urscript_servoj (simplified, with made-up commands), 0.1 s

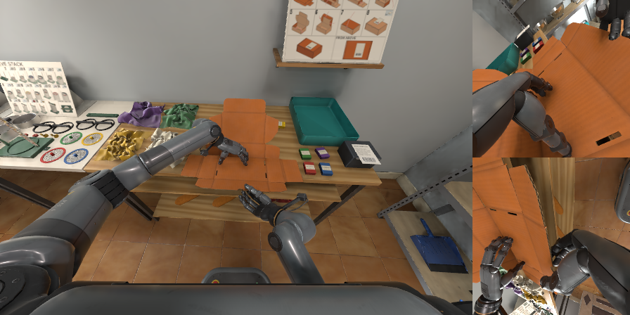R joints -34 13 -33 135 18 -43 148, 413 -42 863, 70 70 12, 13 4 -99, 33, tips 17 23 124, 26 74 125, 6 71 125, -15 71 121. L joints 48 34 -52 84 84 -62 -46, 580 16 823, 2 -3 -100, -3 100 -3, 96, tips 16 14 121, 29 -106 123, 6 -106 125, -18 -107 121. Torso joints 648. Base. Head 0 50. Camera 122 1 1398, 64 0 -76, 0 -100 0
right: servoj([-0.5974, 0.2242, -0.5778, 2.3496, 0.3146, -0.7535, 2.5907])
right: rq_move(169)
right: set_thumb([0.017, 0.023, 0.124])
right: set_index([0.026, 0.074, 0.125])
right: set_middle([0.006, 0.071, 0.125])
right: set_ring([-0.015, 0.071, 0.121])
left: servoj([0.8451, 0.5912, -0.9043, 1.4611, 1.4684, -1.0784, -0.8004])
left: rq_move(0)
left: set_thumb([0.016, 0.014, 0.121])
left: set_index([0.029, -0.106, 0.123])
left: set_middle([0.006, -0.106, 0.125])
left: set_ring([-0.018, -0.107, 0.121])
set_torso([0.648])
set_base([0.000, 0.000, 0.0000])
set_head([0.0010, 0.8738])

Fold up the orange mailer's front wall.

right: servoj([-0.4324, 0.2402, -0.5608, 2.3486, 0.2524, -0.9508, 2.5976])
right: rq_move(175)
right: set_index([0.025, 0.068, 0.124])
right: set_middle([0.006, 0.070, 0.125])
left: servoj([0.8463, 0.5745, -0.9198, 1.4242, 1.4684, -1.0825, -0.8143])
left: set_thumb([0.018, 0.013, 0.122])
left: set_index([0.029, -0.106, 0.124])
left: set_middle([0.006, -0.108, 0.126])
set_torso([0.647])
set_base([0.000, 0.000, 0.0002])
